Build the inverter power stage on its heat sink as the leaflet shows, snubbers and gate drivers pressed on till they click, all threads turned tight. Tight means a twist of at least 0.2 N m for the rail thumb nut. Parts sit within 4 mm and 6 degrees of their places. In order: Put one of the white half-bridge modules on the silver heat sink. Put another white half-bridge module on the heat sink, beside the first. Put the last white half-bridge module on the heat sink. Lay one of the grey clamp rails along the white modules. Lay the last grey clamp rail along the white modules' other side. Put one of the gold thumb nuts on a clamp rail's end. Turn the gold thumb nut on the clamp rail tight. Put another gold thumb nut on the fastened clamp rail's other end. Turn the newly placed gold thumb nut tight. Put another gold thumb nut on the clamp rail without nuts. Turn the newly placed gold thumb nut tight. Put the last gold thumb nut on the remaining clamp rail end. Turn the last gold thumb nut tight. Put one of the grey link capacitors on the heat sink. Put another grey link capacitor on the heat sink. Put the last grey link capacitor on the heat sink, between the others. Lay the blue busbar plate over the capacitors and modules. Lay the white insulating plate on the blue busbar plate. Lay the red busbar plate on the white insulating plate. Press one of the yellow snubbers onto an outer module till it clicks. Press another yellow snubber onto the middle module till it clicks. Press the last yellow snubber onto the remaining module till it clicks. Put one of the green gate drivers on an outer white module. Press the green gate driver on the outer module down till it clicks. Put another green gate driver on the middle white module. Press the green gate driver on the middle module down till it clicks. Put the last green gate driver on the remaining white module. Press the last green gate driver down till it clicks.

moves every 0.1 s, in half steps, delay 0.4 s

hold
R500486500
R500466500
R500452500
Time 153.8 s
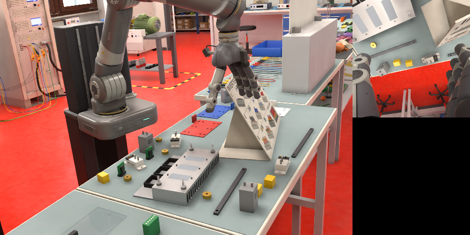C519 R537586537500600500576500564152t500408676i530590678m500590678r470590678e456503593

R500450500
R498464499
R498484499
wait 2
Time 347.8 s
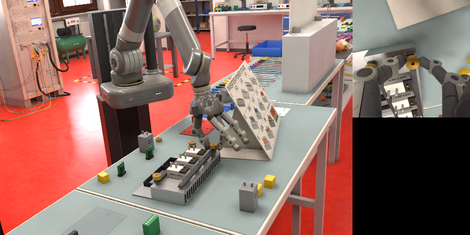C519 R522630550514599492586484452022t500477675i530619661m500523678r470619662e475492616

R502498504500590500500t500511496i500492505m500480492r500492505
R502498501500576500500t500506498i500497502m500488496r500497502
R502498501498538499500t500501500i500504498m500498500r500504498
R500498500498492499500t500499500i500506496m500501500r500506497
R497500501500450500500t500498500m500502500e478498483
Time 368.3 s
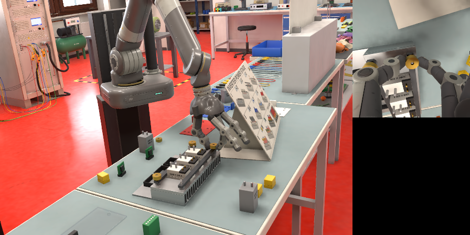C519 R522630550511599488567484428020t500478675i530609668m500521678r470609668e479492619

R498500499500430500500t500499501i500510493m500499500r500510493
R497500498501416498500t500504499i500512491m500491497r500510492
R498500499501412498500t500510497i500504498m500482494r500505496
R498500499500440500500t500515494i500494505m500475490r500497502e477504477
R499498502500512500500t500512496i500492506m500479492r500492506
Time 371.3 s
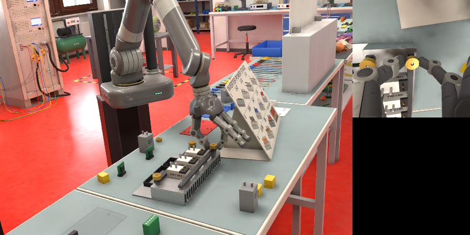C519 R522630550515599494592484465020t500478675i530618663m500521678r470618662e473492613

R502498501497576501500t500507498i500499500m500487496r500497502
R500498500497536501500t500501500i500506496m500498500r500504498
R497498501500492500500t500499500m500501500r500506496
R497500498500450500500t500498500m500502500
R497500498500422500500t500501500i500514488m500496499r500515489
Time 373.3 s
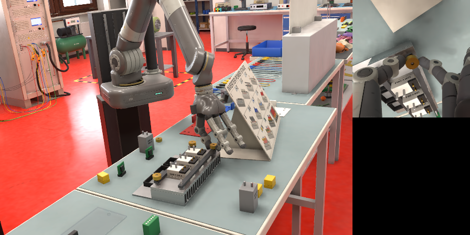C519 R522630550511599489572484433025t500476676i530609669m500525678r470611668e478492618

Ri500495504m500479492r500492506
Rt500512496i500497502m500481493r500492505
Rt500511496m500483494r500493505
R501498503500522500500t500509497i500498501m500484495r500494504
R501500503499560502500m500485495r500495503
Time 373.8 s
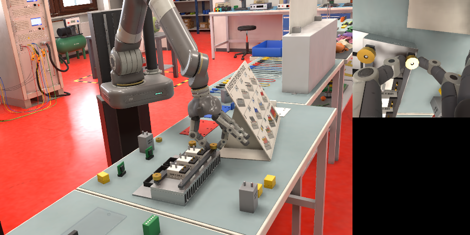C519 R522630550516599496595483474019t500478675i530612668m500521678r470613667e471493611

R501500503499584502500t500508497m500486495r500499500
R501498503500590500500m500487495r500499500
R502500501500584500500t500506498i500504498m500490496r500499500
R502500501499552502500t500502499i500502499m500496499r500499501
R500498500499510502500t500499500i500501500m500501500
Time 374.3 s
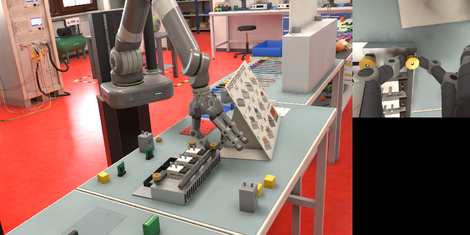C519 R522630550513599490578484439020t500478675i530604673m500522678r470604673e476492617

R498500499500466500500t500498500m500502500
R498500499501430498500i500502498m500499500r500505497
R497500498501414498500t500505499i500518486m500490497r500519486e456500465
R497498498500412500500t500511497i500511492m500481494r500511492
R500498500500440500500t500515494i500499500m500476490r500502498
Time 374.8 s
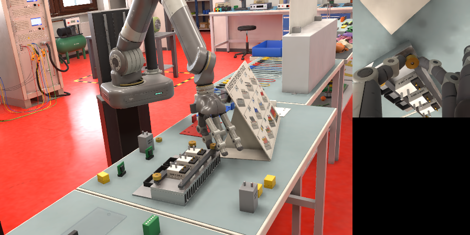C519 R522630550509599487558484420024t500477675i530604673m500524678r470604673e481492620

R500500500501512498500t500513495m500477491r500492505
R501500503500570500500i500492505m500479492r500492505
R502498504500588500500t500511496i500492505m500480492r500492505
R503498502498590499500t500510497i500493504m500482494r500493504
R502498501497562501500t500504499i500499501m500492498r500499501
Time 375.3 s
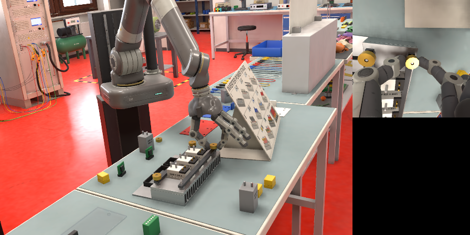C519 R522630550515599493589484457020t500479675i530610667m500522678r470612666e473493614

R500498500499520502500t500500499i500505497m500501500r500505497
R498500499500474500500t500499500m500502500r500505497
R498500499500434500500t500498500m500503500
R498498499500416500500t500503499i500516489m500491497r500515489
R498500496501412498500t500509497i500509494m500481494r500508494
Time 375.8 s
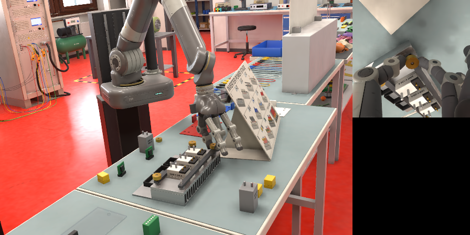C519 R522630550507599486548484414022t500477675i530605671m500523678r470607670e483492622

R498500496501430498500t500515495i500497502m500475491r500497502
R497500501501496498500t500515495i500492506
R499500502500562500500i500492505r500492505
R501500503499588502500t500513495i500492505m500479491r500492505
R502500501500588500500t500511496i500492505m500480492r500492505
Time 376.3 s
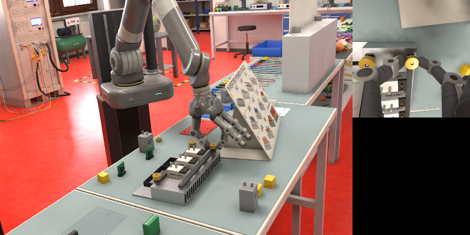C519 R522630550515599494592484465020t500478675i530616664m500521677r470616664e472493613

R502498501500568500500t500506498i500498502m500489496r500497502
R500498500499532502500t500501500i500504498m500499500r500504498
R497500501500488500500t500499500i500505497m500501500r500506496e500498500
R497500501500444500500t500498500m500502500r500504497
R497502498500420500500t500501500i500516487m500495499r500516488
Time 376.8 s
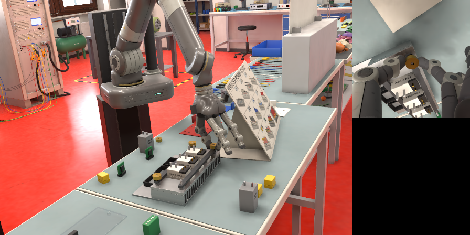C519 R522630550508599486551484415020t500478675i530605672m500521678r470604672e481492621

R498502496501412498500t500507498i500510492m500486496r500511493
R499500497501414498500t500513496i500500499m500478492r500500501
R500500500500442500500t500515495i500492506m500476491r500492506
Rt500514495i500492505m500478491
Rt500511496i500492505m500481493r500494504
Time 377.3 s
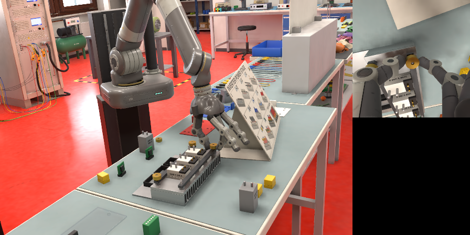C519 R522630550514599492585484450022t500477675i530618662m500522678r470620661e475492615

R499500502501500498500t500510497i500492505m500483494r500492505
Rt500509497i500493504m500485495r500492505
Rt500508497i500493504m500486495r500493504
Rt500509497i500493504m500484494r500495502
Rt500518493i500497502m500471487r500498501
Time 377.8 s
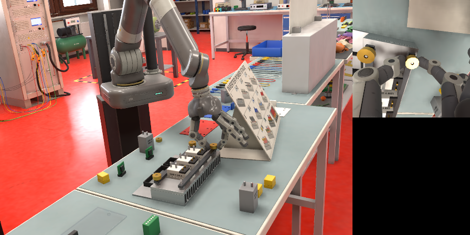C519 R522630549516599495595484474020t500478675i530607669m500522678r470609669e471493612

Rt500528486m500456475r500498501
Rt500530485i500498501m500454473r500496502
Rt500530485i500497502m500453473
Ri500496502r500496502
Rr500497501
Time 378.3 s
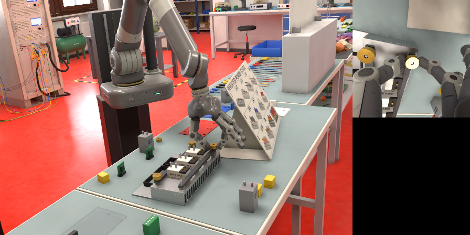C519 R522630550516599496595483474019t500479675i530599674m500521678r470601673e471493612

hold
hold
R501500503500524500500
R501500503500546500500
R502498504500552500500
R501498503500552500500
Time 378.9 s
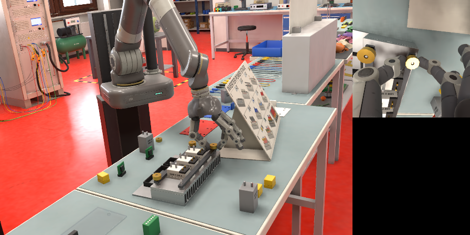C519 R522630550516599496595484474018t500479675i530595676m500521678r470595676e471493611

R501500503499552502500
R502500501499554502500
R502498501500554500500
R502498501498550499500
R502500501497530501500
